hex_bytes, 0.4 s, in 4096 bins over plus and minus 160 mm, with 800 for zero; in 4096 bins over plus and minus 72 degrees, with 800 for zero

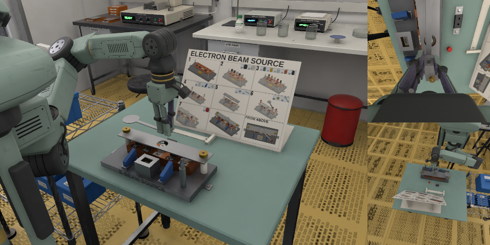R -71 449 784, 0 100 0, 60 0 80, 20. Base. Camera 595, -2 49 87, 100 5 0

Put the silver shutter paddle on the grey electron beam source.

4495A378D7FC803A38E9D800800800
